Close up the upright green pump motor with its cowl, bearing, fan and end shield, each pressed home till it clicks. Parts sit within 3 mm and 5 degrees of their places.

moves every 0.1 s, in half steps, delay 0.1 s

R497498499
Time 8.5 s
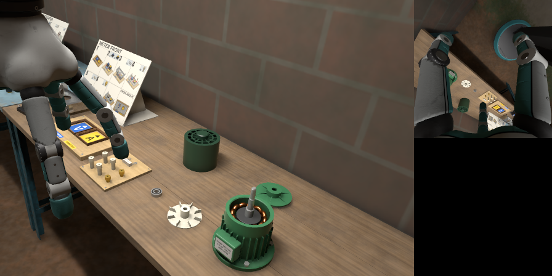C529 R458552323500600500437500578158t500410647i585472647m553573647r447573647l415472647e379428344

B502500500
B507500501
R501500502 B514500503
B521501504
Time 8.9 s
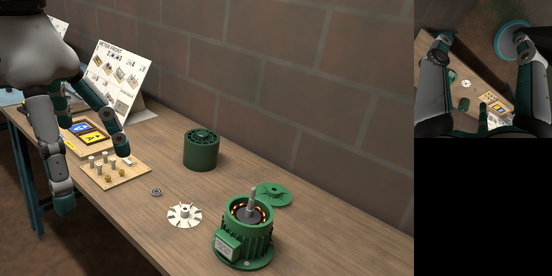C529 R459552325500600500437500578158t500410647i585472647m553573647r447573647l415472647e382428346

B528501505
B534501506
B538501508
B543501509
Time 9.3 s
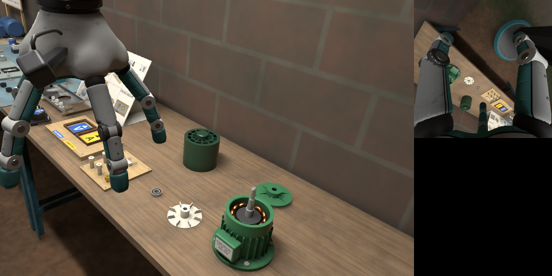C529 R471552337500600500436500577158t500410647i585472647m553573647r447573647l415472647e393428356

B547501509
B550501509
B551501509
B552501510
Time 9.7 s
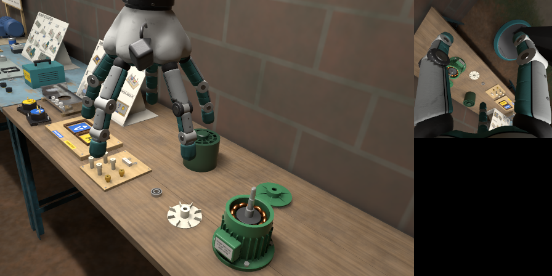C529 R488552355500600500434500575158t500410647i585472647m553573647r447573647l415472647e409428372

B553501510
B552502510
B550502510
B548501509
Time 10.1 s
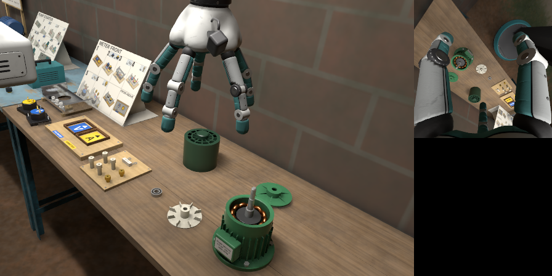C529 R505553375500600500431500573158t500410647i585472647m553573647r447573647l415472647e426428389

B544501508
B540501508
B535501507
B529500505
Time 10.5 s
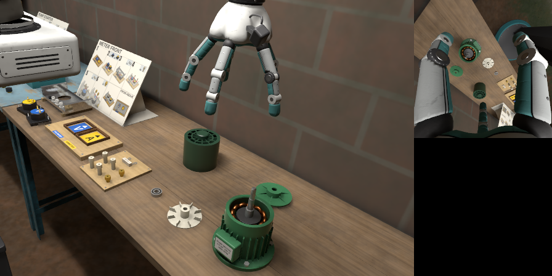C529 R518553391500600500429500571158t500410647i585472647m553573647r447573647l415472647e438428403

B522500504
B516500503
B509500502
hold
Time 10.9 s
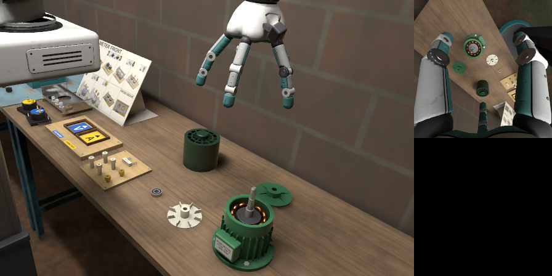C529 R524552397500600500429500570158t500410647i585472647m553573647r447573647l415472647e443428409

hold
R492508505t500501500i499500500m499499500r501499500l501500500
R486524516500502500500t500504500i496501500m497496500r503496500l504501500
R475544528500506500500t500508500i493503500m496494500r504494500l507503500
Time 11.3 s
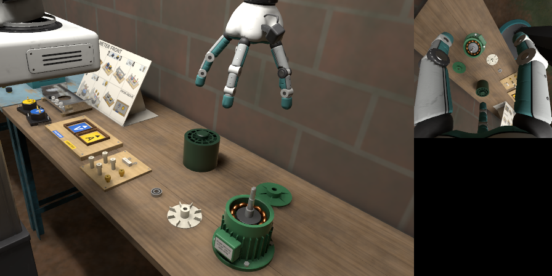C529 R522555399500600500429500571158t500412647i584472647m552571647r448571647l416472647e444428409

R466560536500508500500t500510500i491503500m495492500r505492500l509503500
R458572543500510500500t500510500i490503500m494492500r506492500l510503500
R454580548500512500500t500508500i490503500m494491500r506491500l510503500
R453580549500514500500t500506500i490503500m494491500r506492500l510503500
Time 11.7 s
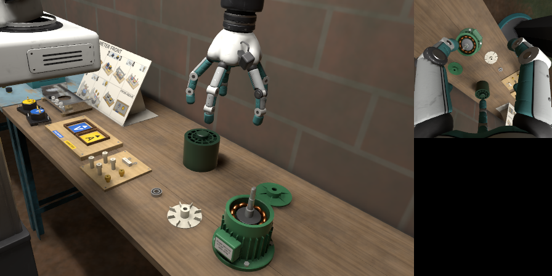C529 R514571408500600500435500576136t500424647i572476647m545561647r455561647l428476647e449430411

R454580548502514499500t500505500i490504500m494491500r506491500l510504500
R454580548502514499500t500506500i490504500m493491500r507491500l510504500
R453580546500516500500t500507500i490503500m493492500r507491500l510503500
R453580546500518500500t500508500i491503500m494493500r506493500l509503500
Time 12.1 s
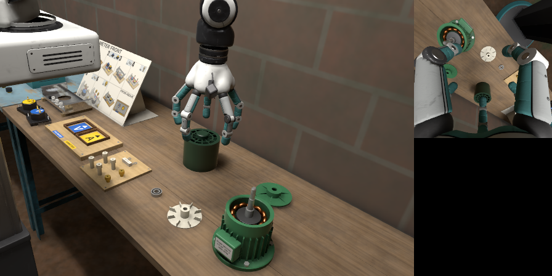C529 R504589419499600500444500583114t500431647i561481647m537551647r463551647l439481647e459435416

R452580547502518499500t500508500i496501500m497497500r503497500l504501500
R454580548502516499500t500508500i496501500m498497500r502498500l504501500
R454580548500516500500t500500499i494502499m496495499r504495499l506502499
R454580548500516500500t500514499i474508495m484478495r516478495l526508495
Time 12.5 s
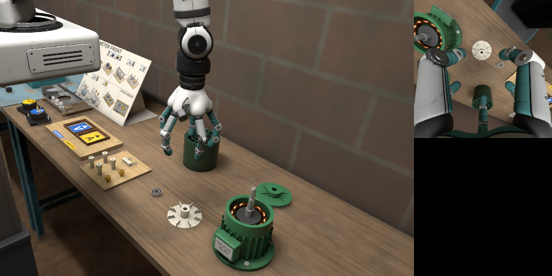C529 R493608430499600500456500590100t500440647i554482647m533546647r467547647l446482647e471446425

R453580546502516499500t500499500i500500499m501500500r500499500l500500499
R455580545501516497500t500502500i506498501m504505501r496505501l494498501
R455580545502516499500t500502500i508497502m506507502r494507502l492497502
R457580544500514500500t500502500i505498501m503504500r497504500l495498501
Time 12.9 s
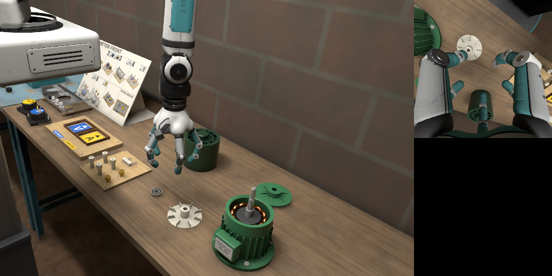C529 R483626440500600500468500595094t500443647i552483647m532544647r468544647l448483647e482462439

R460582542500512500500t500499500i503499500m502502500r498502500l497499500
R465576531502510499500t500498500
R474562523502508499500m501502500
R484544512502506499500i501500500l499500500
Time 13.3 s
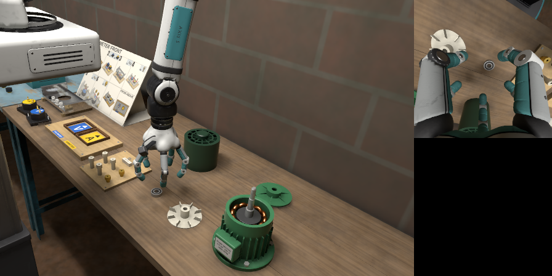C529 R476643448500600499475501597097t500443647i554482647m533545647r467545647l446482647e485479453

R493528504
R497514499
R501506497
hold
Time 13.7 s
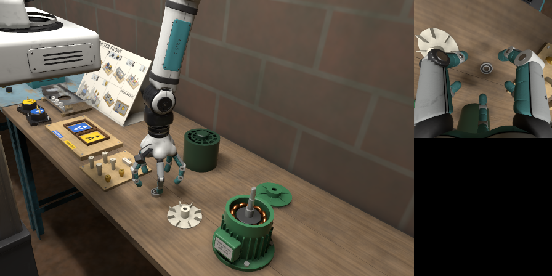C529 R475648449500600500476500597097t500443647i554482647m533546647r467545647l446482647e486484455

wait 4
R499498498
hold
R499498498
hold
R499498498
R497502499t500502500i498501500m499499500r501499500l502501500
R495524508t500505500i495502500m497496500r503496500l505502500
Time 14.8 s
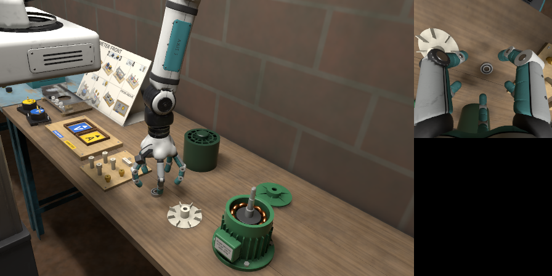C529 R475648449500600500476500597097t500444647i554482647m533546647r467545647l446482647e486484455

R494550513t500509500i492503500m495493500r505493500l508503500
R494558513t500511500i490503500m494491500r507491500l510503500
R496554509t500511500i489503500m493490500r507490500l511503500
R498540504t500511500i488504500m493490500r507490500l512504500
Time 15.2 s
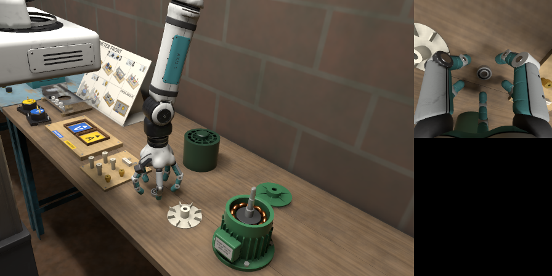C529 R474660452500600500476500597076t500455647i544486647m527538647r473537647l456486647e487496459

R497522499t500511500i488504500m493490500r507490500l512504500
R497508499t500511500i488504500m493490500r507490500l512504500
R499506498t500511500i488504500m493490500r508490500l511504500
Rt500512500i488504500m492490500r508490500l512504500
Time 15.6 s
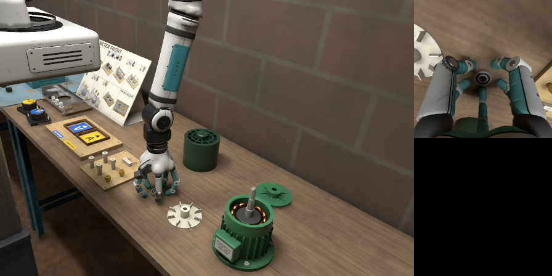C529 R474662452500600500476500597050t500468647i532490647m520527647r480527647l469490647e487499460

Rt500503500i494502500m496495500r504495500l506502500
Rt500508496i489504495m493490495r507490495l512504495
Rt500515493i479507489m487482489r513482489l521507489
Rt500520490i474508485m484478485r516478485l526508485
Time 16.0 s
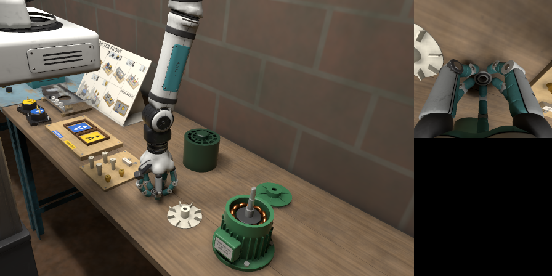C529 R474663452500600500476500597030t500477644i522493645m514519645r487518645l478493645e487499460

Rt500517492i477507487m486481487l523507487
R499500498
R499490498i478508487
R502474496
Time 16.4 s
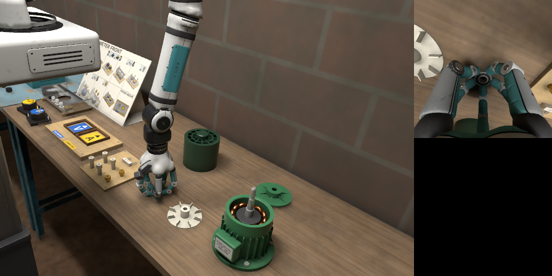C529 R474662452500600500476500597028t500478645i521493645m513518644r487517644l479494645e487499460

R515454486
R529440475
R546434464
R557434455
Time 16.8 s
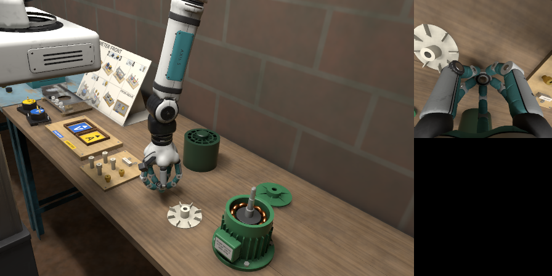C529 R480650447500600500476500597028t500478645i521493645m513518644r487517644l479494645e489486451

R564436451
R565438450
R565440450
R566440451
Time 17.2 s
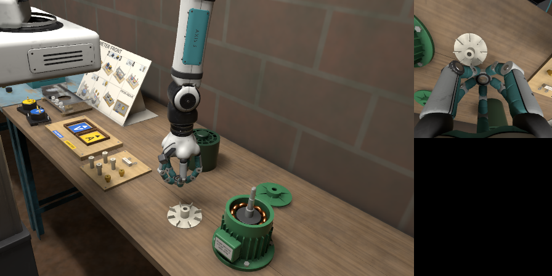C529 R495636436500600500476500597028t500478645i521493645m513518644r487517644l479494645e489472434

R566442451m488481488l523506487
R565442450
R567440449
R567442449
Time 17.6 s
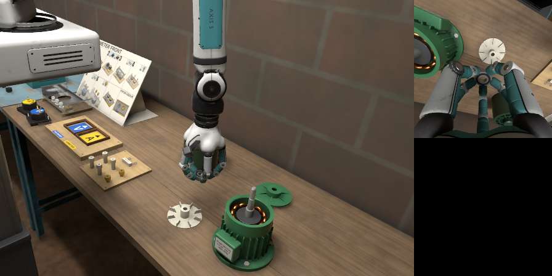C529 R510623425500600500476500597028t500478645i521493645m513518645r487517644l479494645e486461422

R567444449
R569446448
R570452446r513482488l523505486
R569458448
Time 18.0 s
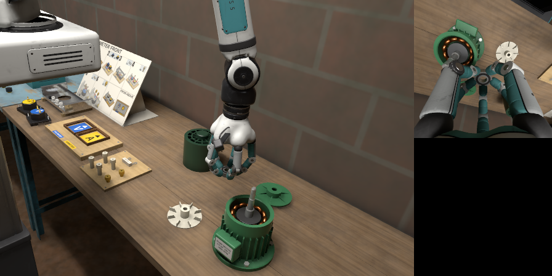C529 R526612414500600500476500597028t500478645i521493645m513518645r487518644l479494645e483457413

R562470452
R550484459
R531500474
R514510489
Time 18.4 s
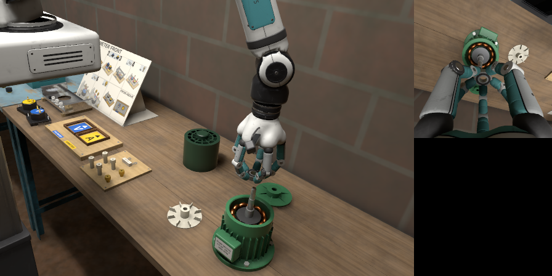C529 R538608405500600500476500597028t500478645i521493645m513518645r487518645l479493645e484459408

R502512496
R499508498
hold
R497500499
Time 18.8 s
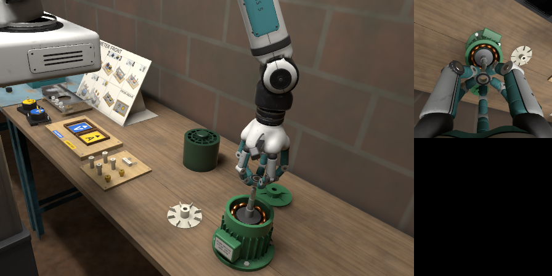C529 R538610404500600500476500597028t500478645i521493645m513518645r487518645l479493645e485460408

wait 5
R497498502
Rt500517491i478509487m489481488r512482488
R496498500
hold
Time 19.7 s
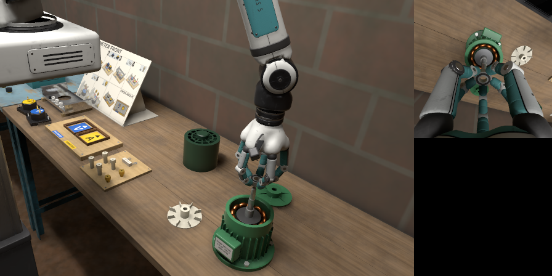C529 R538611405500600500476500597028t500478645i521493645m513518645r487517645l479493645e485461408

hold
R494506499t500521487i473510482m485477483r515478483l528508481
R492516498t500531478i461514467m478467468r523467468l539512466
R494524499t500533475i459515462m476464464r525465464l542513462
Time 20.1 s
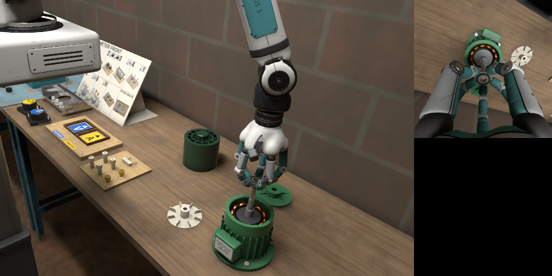C529 R537613405500600500476500597027t500479645i521493645m513518644r487517645l479494645e486462408

R497526499t500533475m476464463r525465463l542512462
R497528499l542510462
R497532499i459515462
R497532499
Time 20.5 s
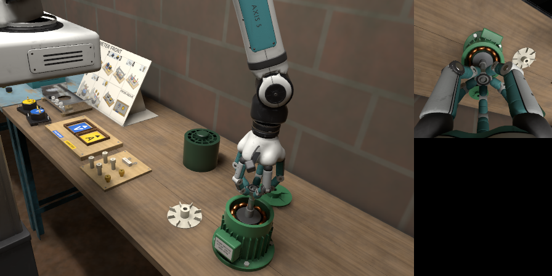C529 R537620404500600500476500597027t500479644i521493644m513518644r488517644l480495644e489467408

R497530499
R497530499
R496530500
R496528500
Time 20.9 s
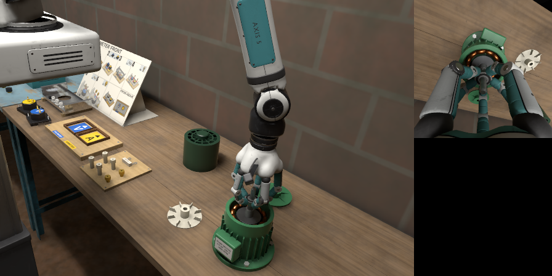C529 R538627404500600500476500597027t500479644i521493644m513518644r488517644l480495644e492473408

R496524500
R496522500
R496518500
R496522500t500532476i459513462m475465462r525465462l541512462
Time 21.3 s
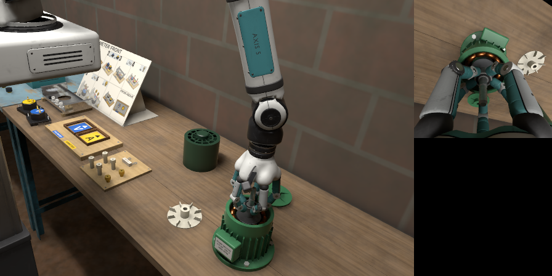C529 R538630404501600500476500597027t500479644i521493644m512518644r488517644l480495644e494476407

R496524500
R496512500
R496502500
R496496500
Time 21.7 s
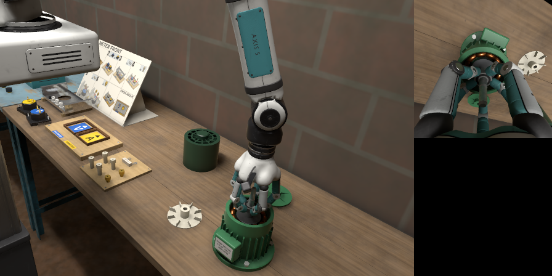C529 R538630404501600500476500597027t500479644i520493644m512518644r488517644l479495644e494476407

R496492500
R496490500
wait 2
R496496500t500518490i476508485m486479485r515479485l525507485
R496498500t500501500i499500500m500499500r500499500l501500500
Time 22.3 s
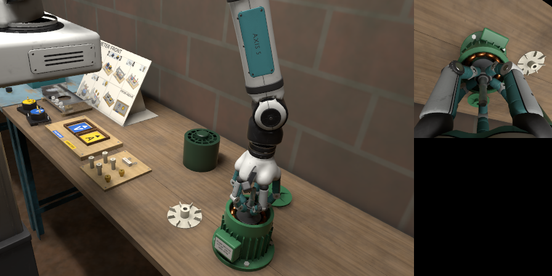C529 R537630404500600500476500597027t500479644i520493644m512518644r487517644l479495644e493475407

Rt500499500i500500501m500500501r500500501l500501500
R497496499i500500499m500500499r500500499l500500499
R497486499t500500499i500500499m500500499r501500499
R497472499t500500499i500500499m500500499r500500499l501500499
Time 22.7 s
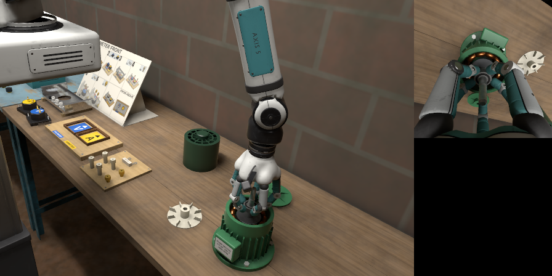C529 R537629404500600500476500597032t500476645i522492645m513520645r486519645l476494645e493474407

R498446501t500496499i504499499m503503499r498503499l497499499
R497430502t500490501i510497501m506508501r494508501l491496501
R498430501t500486502i514496502m509511502r492512502l487495502
R500444504t500485502i515495502m510512502r491513502l485494502
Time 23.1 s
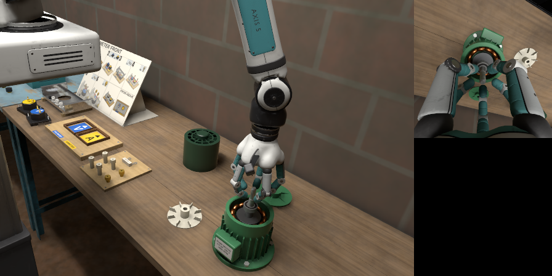C529 R537616405501600500476500597047t500468645i530490645m518526645r482525645l470491645e488464408

R508464524t500486501i514496501m509512501r491512501l486495501
R517484546t500487501i513496501m509511501r492511501l487495501
R528502567t500488500i513496500m508511500r492510500l488495500
R537518581t500488500i512496500m508510500r493510500l488495500
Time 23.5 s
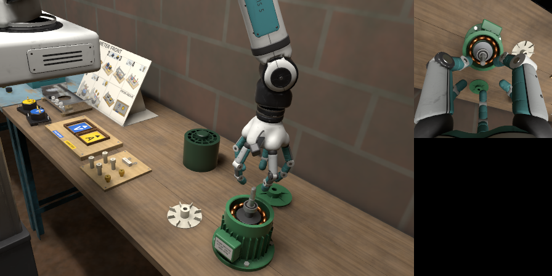C529 R541612414500600500476500597080t500451647i545485646m528539646r472539647l455486647e487463414

R541530585t500491500i509497500r494508500l491497500
R542540582m503505500l494498500
R542544578
R542548575
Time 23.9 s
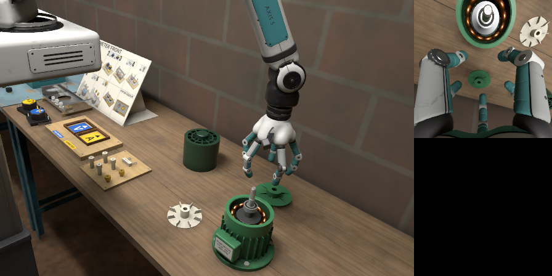C529 R551621433500600500476500597098t500443647i554483646m533546646r466546647l446482647e493475424

R541552573
R541554573
R542556571
R539556565
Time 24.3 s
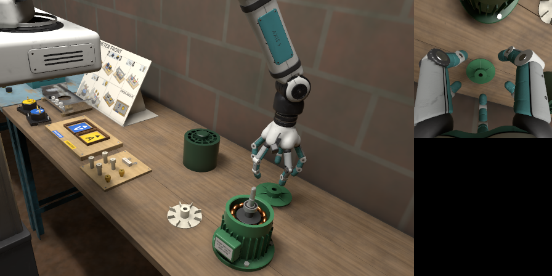C529 R561633449499600500476500597099t500443647i554482646m533547646r466546647l446482647e497493434

R532554555
R524548542
R513536525
R506522510
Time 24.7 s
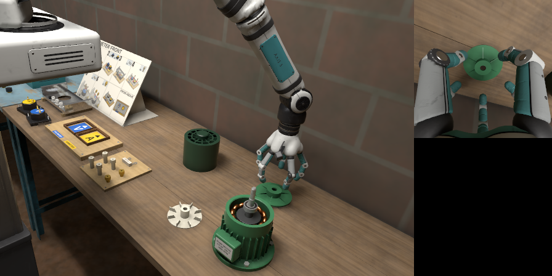C529 R567644459500600500476500597099t500443647i554482646m533547646r466546647l446482647e498509438

R501512502
hold
R497500499
hold
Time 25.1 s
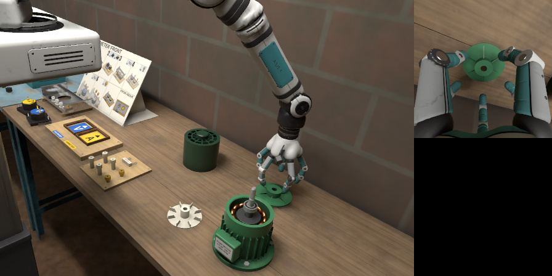C529 R567646459500600500476500597099t500443647i554482646m533547646r466546647l446482647e498511438

hold
R497520502t500504500i497501500m498497500r502497500l503501500
R498542504t500507500i493502500m496494500r504494500l507502500
R497548502t500510500i490503500m494491500r506492500l510503500
R498542501t500511500i489504500m493490500r507491500l511504500
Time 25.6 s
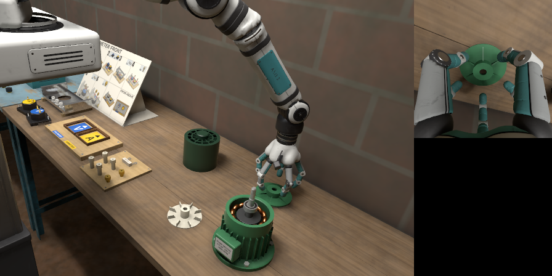C529 R567654460500600500476500597087t500449647i549484646m530542646r469542647l451484647e497519439

R497532499t500511500i489504500m493490500r507490500l511504500
R497518499t500511500i489504500m493491500r507490500l511504500
Rt500511500i489503500m493491500r507490500l512504500
R499500498t500512500i489503500m493491500r507490500l512504500
